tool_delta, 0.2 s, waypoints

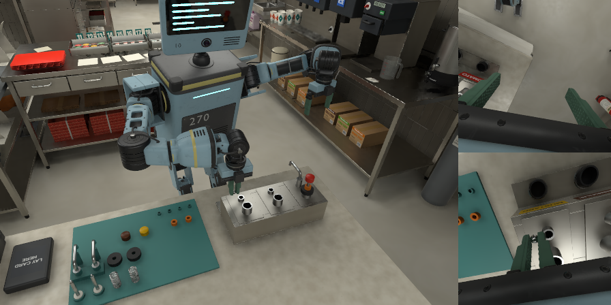R 31 754 774, -1 100 0, 94 0 33, 12. L 385 610 1130, 0 100 0, 84 0 54, 110. Base. Camera 906, 1 60 80, 100 -2 0

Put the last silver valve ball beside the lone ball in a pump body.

R492520496500499500488 L500500500 B500500500
